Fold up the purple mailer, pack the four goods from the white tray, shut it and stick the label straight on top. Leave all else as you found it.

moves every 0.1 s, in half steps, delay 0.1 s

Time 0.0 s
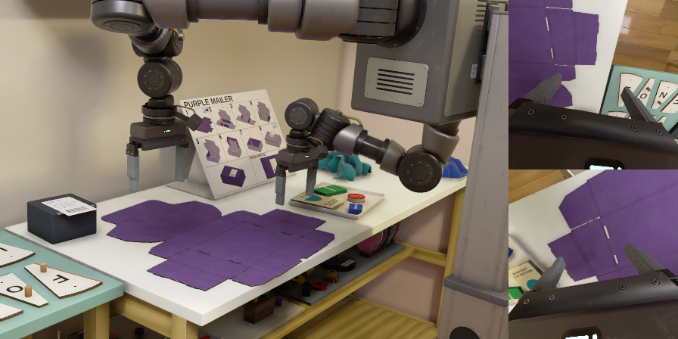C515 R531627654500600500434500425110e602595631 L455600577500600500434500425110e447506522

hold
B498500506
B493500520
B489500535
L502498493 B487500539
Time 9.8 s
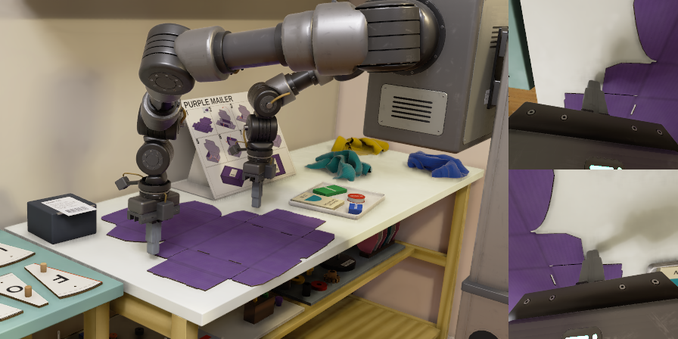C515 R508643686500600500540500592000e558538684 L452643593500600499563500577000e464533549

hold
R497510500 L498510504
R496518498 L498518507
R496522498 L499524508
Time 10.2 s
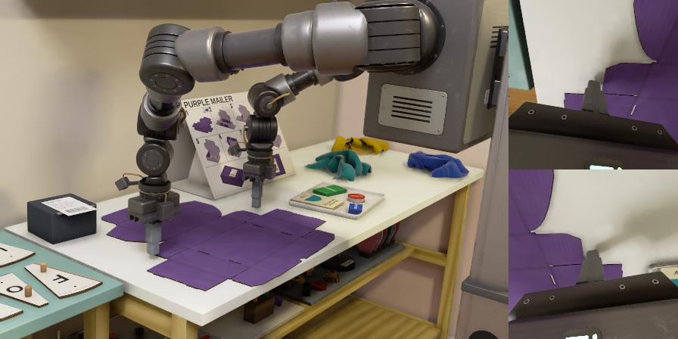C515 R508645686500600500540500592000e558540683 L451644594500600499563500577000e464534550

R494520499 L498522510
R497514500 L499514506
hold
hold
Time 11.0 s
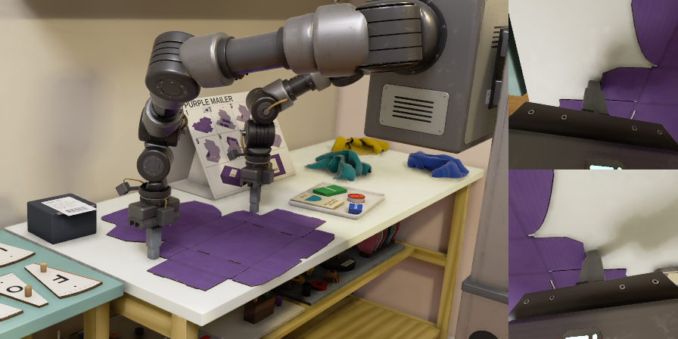C515 R506647685500600500540500591000e556541680 L452647597500600500564500577000e466536553

R496500495
hold
hold
R493490495507498515500 L502490506510500515500
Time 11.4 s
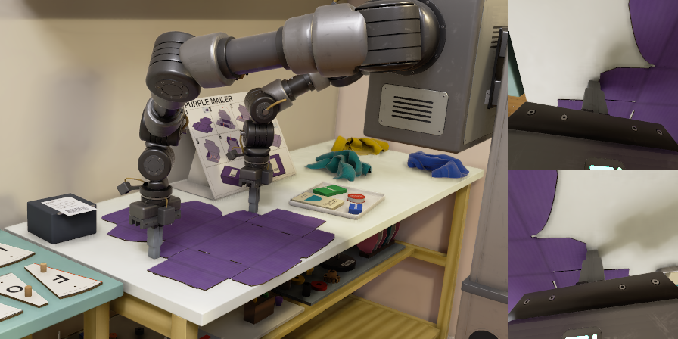C515 R506647685500600501541499591000e556541680 L452647597500600500564500577000e466536553

R492480494516500531500 L502480509521498529500e474492441
R490474488516508547500 L506472513534492534500e469498416
R491472479505516553500 L511472517544484528500
R488474473482522551500 L518476522553480508500
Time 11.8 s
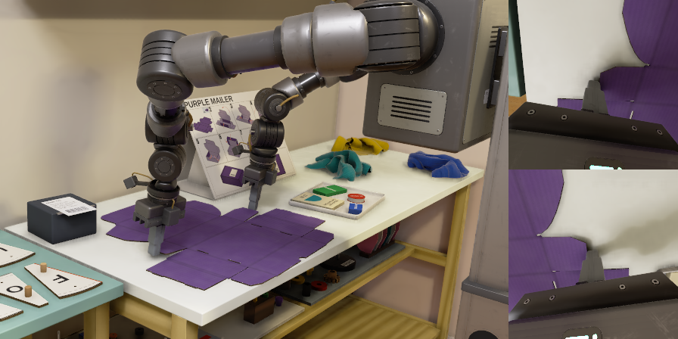C515 R505645685484598509542498591000e564539690 L451644597485598510562501578000e462535543

R483478467462520545500 L521478529558480486500
R479482463449510532500 L524480535551490468500
R475482458446498519500 L526480541539502460500
R469480450453488500500 L531480550521510459500
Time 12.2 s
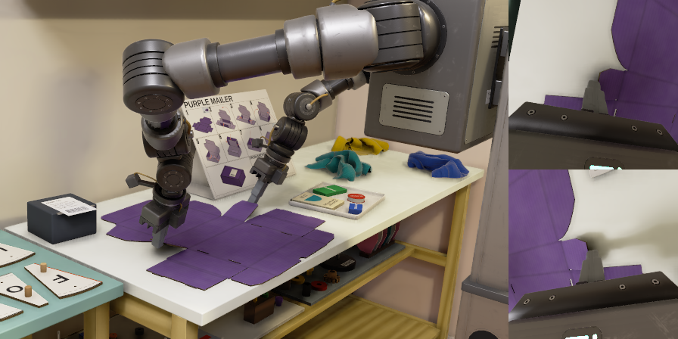C515 R504640682458591497551526582000e582541701 L453640599483590539550474582000e459538523

R465482448469486484500 L531482553499514464500
R466476456480486475500 L525476549487514469500
R467478447483486473500 L532478551484514472500
R467490442486488477500 L538490555486512477500
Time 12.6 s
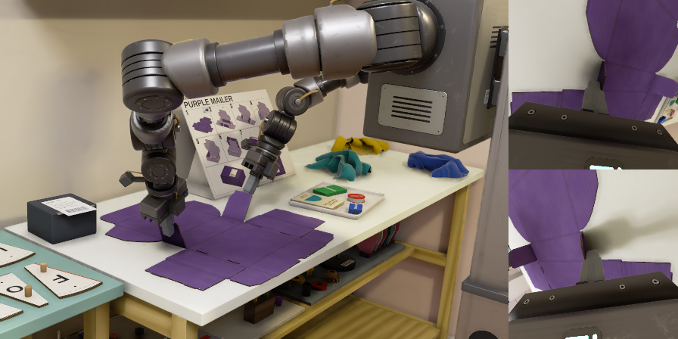C515 R497635672467590471548543577000e572540695 L459635610512590543547457577000e460537532

R466502440490490485500 L537502557490510485500
R467522444495494491500 L535522554
R469536450 L531536550
R477546460 L525544539
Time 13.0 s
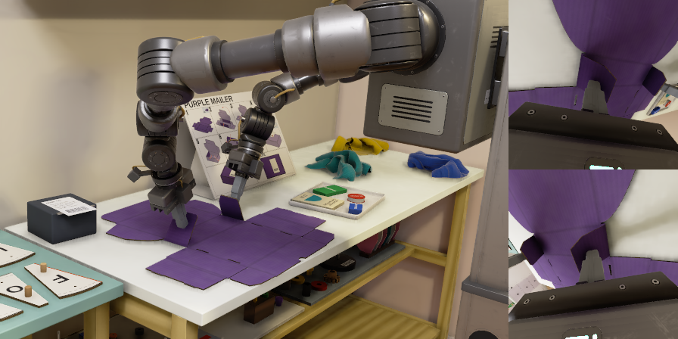C515 R491637661478591464547542577000e560542684 L467637621522591536548457577000e464540546

R484544472 L517544527
R491530486 L509530514
R495508494 L505508506e503500513
R495462494 L506460508
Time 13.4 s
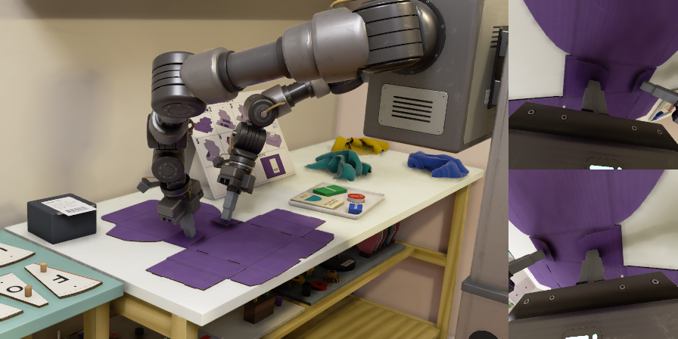C515 R488644656478591464548542577000e557547678 L469644626522591536548458577000e468544551

R494420487e507442536 L510420512
R507398489503502500500 L513398497497498503500
R534410490506502495500 L524410475493498504500
R568450498511504491500 L531450440488496505500
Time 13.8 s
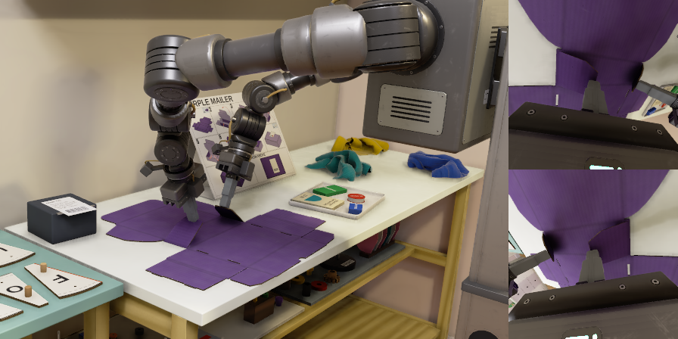C515 R488632654478591464548542577000e558538684 L471632627521591536548458577000e464535549

R594494507514506489500 L537494412485494507500
R610524510515506487500 L538524396481494508500
R611528512515506487500 L538528393481494508500
R613526510515506487500 L538528393482494510500
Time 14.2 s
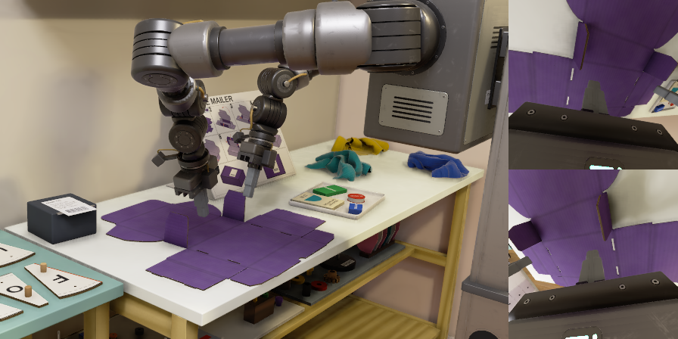C515 R507628655484595475554530579000e569533696 L479628609515595526546470583000e459530537

R614526512515506487500 L540526391482494510500e493502467
R614526512517506489500 L541526393481494508500
R614528512517506489500e535504520 L540526394481494508500
R614528512517506486500 L540528394481494508500
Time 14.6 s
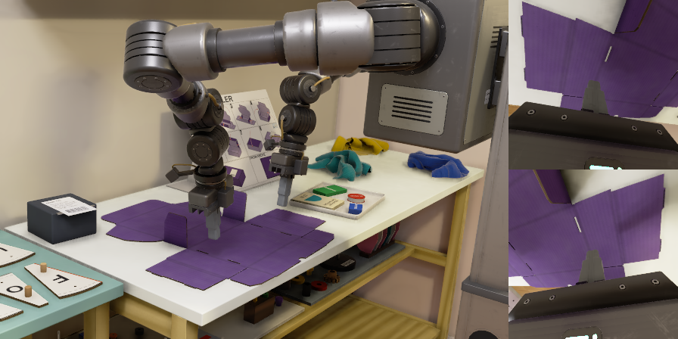C515 R526633657489598485558518579000e576534700 L486632591508598517544481588000e458530532

R611528512515506487500 L538528396482494510500
R604532510515506487500 L536532402484494508500
R590538506512506490500 L533538415485496507500
R560544500508502494500 L526546447488498505500e509538505
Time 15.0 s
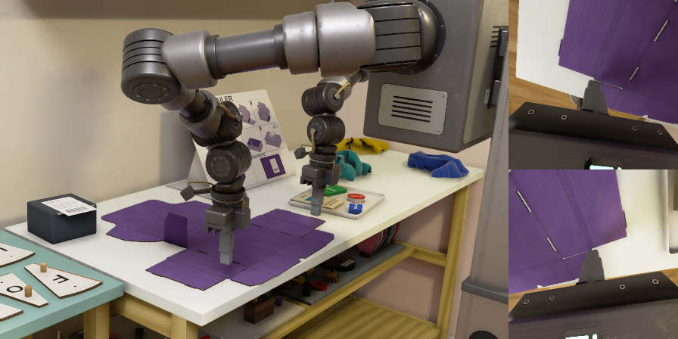C515 R550639660498600497563503577000e583538703 L494639568501600504541496591000e459536527

R530548496 L518548477e510536509
R503534487502500499500 L515534506e509526521
R488514476 L517514520e507512528
R484500474 L516502523
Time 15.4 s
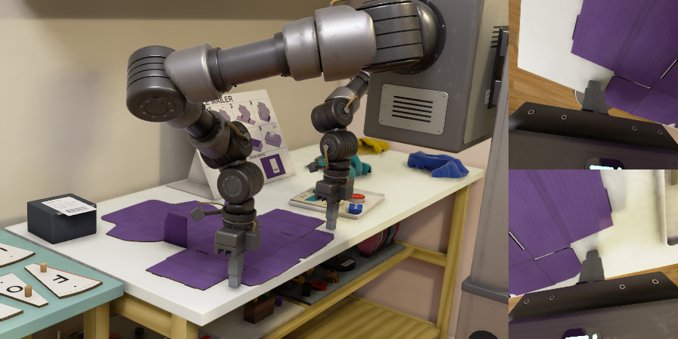C515 R556647659500600500564500577000e584543702 L498647564500600500540500591000e461541529

R492500481 L513500515
R497500490 L509500508
hold
hold
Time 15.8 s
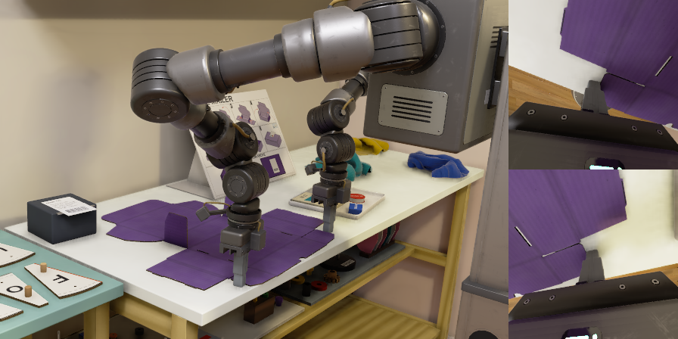C515 R554647655500600500564500577000e580544700 L500647567500600499541501591000e462542534

hold
R498490494490500485500 L507490505493500485500
R498480491479500471500 L509478508484502469500
R493472488466492466500 L507472512486508455500
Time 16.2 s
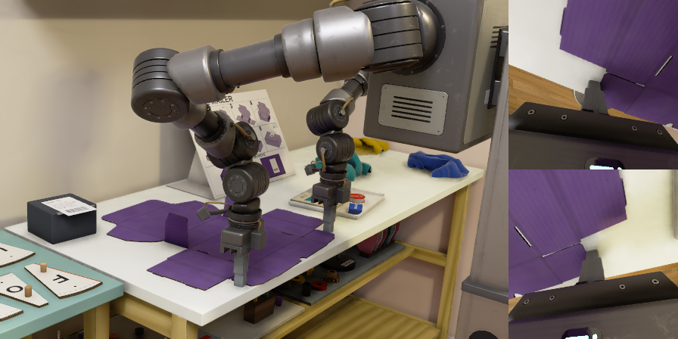C515 R555646655507600497564498577000e578542699 L501646567505600496541502591000e461540534

R489474483456484472500 L507474518495516447500
R484476477447480492500 L510478525518520449500
R479478471443480516500 L516478531538520455500
R476480465448490535500e576504538 L521480537553510469500
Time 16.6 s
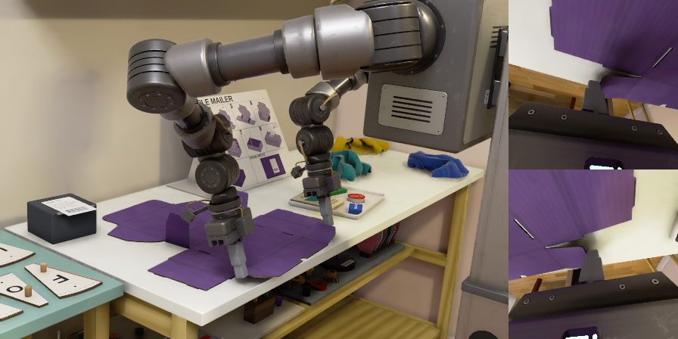C515 R554642654523594476557507582000e578540699 L501642568532594491549492587000e460538530

R474482462460500543500 L522482542556500482500
R468480452480508542500 L528480549547492500500
R468480452501512536500 L531480550531488516500e501508470
R466476453511516532500 L531478553522484523500
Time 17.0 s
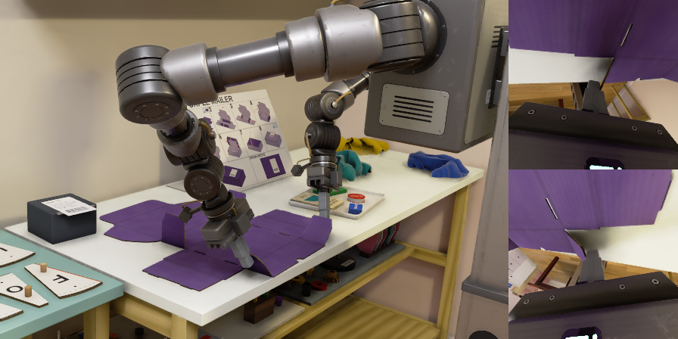C515 R550638648503588453548539578000e592541706 L504638574543588519549460577000e459540513

R468480449513516528500 L535482554519484526500
R466492443512514521500 L537490557515488521500
R464504441510508515500 L537504557510492515500
R464522444505504509500 L533522556
